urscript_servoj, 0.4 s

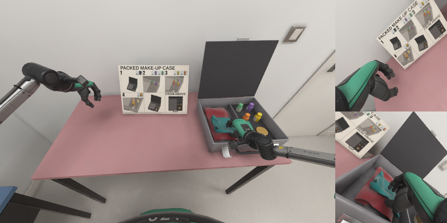R joints 54 78 -98 108 -30 -36 116, 470 -349 71, 42 -2 -91, 91 0 42, 27, tips 15 26 124, 21 68 126, 4 68 125, -12 67 121, -28 68 110. L joints 37 55 -28 101 54 -70 16, 544 303 232, 0 -1 -100, -98 18 -1, 30, tips 15 -24 124, 24 -69 125, 7 -69 125, -10 -40 66, -21 -39 59. Torso joints 354. Base. Head -3 44. Camera 96 -4 613, 69 -4 -72, -5 -100 0
servoj([0.9417, 1.3608, -1.7046, 1.8934, -0.5253, -0.6223, 2.0272]) # right
rq_move(184) # right
set_thumb([0.015, 0.026, 0.124]) # right
set_index([0.021, 0.068, 0.126]) # right
set_middle([0.004, 0.068, 0.125]) # right
set_ring([-0.012, 0.067, 0.121]) # right
set_little([-0.028, 0.068, 0.110]) # right
servoj([0.6478, 0.9593, -0.4881, 1.7576, 0.9442, -1.2252, 0.2803]) # left
rq_move(176) # left
set_thumb([0.015, -0.024, 0.124]) # left
set_index([0.024, -0.069, 0.125]) # left
set_middle([0.007, -0.069, 0.125]) # left
set_ring([-0.010, -0.040, 0.066]) # left
set_little([-0.021, -0.039, 0.059]) # left
set_torso([0.354])
set_base([0.000, 0.000, 0.0000])
set_head([-0.0519, 0.7695])

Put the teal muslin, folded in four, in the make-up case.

servoj([1.0684, 1.3727, -1.7061, 1.9732, -0.0658, -0.6215, 1.6445]) # right
rq_move(188) # right
set_thumb([0.015, 0.026, 0.125]) # right
set_index([0.021, 0.067, 0.126]) # right
set_middle([0.004, 0.067, 0.125]) # right
set_ring([-0.012, 0.068, 0.121]) # right
set_little([-0.028, 0.069, 0.110]) # right
servoj([0.6489, 0.9579, -0.4888, 1.7541, 0.9446, -1.2246, 0.2782]) # left
set_thumb([0.015, -0.025, 0.124]) # left
set_index([0.023, -0.069, 0.126]) # left
set_middle([0.007, -0.070, 0.125]) # left
set_little([-0.021, -0.040, 0.058]) # left
set_base([0.000, 0.000, -0.0001])
set_head([-0.0527, 0.7678])
